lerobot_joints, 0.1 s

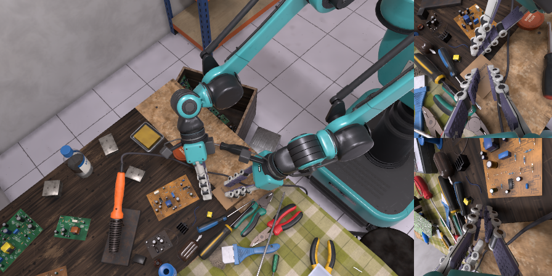R joints 15 75 127 39 81 21, 791 -223 26, 32 56 -76, -52 -57 -64, 7. L joints -24 64 139 13 51 -21, 738 -179 42, 50 -41 -76, -64 -77 -1, 20. Torso joints 134. Camera 966 78 987, -26 -39 -88, -73 67 -8
{"right_j1.pos": 15.4, "right_j2.pos": 75.2, "right_j3.pos": 127.3, "right_j4.pos": 39.3, "right_j5.pos": 80.7, "right_j6.pos": 20.7, "right_grip.pos": 6, "left_j1.pos": -23.6, "left_j2.pos": 63.8, "left_j3.pos": 139.4, "left_j4.pos": 12.9, "left_j5.pos": 51.3, "left_j6.pos": -21.2, "left_grip.pos": 17, "t1.pos": 134.1}

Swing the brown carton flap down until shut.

{"right_j1.pos": 15.4, "right_j2.pos": 75.2, "right_j3.pos": 126.8, "right_j4.pos": 39.3, "right_j5.pos": 81.1, "right_j6.pos": 20.9, "right_grip.pos": 7, "left_j1.pos": -23.7, "left_j2.pos": 64.7, "left_j3.pos": 139.2, "left_j4.pos": 13.2, "left_j5.pos": 51.7, "left_j6.pos": -21.1, "left_grip.pos": 17, "t1.pos": 133.8}
